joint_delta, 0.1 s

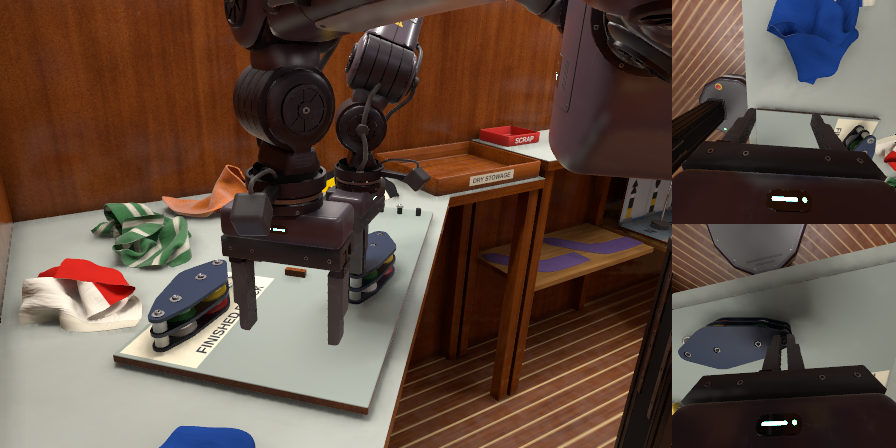R joints 117 -12 -130 98 -42 20 -155, 389 73 81, 0 0 -100, 10 99 0, 8. L joints 122 76 -126 120 -82 4 42, 385 347 147, 0 0 -100, 100 1 0, 79. Torso joints 731. Base. Camera 223 736 416, 27 -89 -37, -96 -29 0

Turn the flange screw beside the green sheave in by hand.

R458529542491432474741493 L500500500500500500501500 B500500500
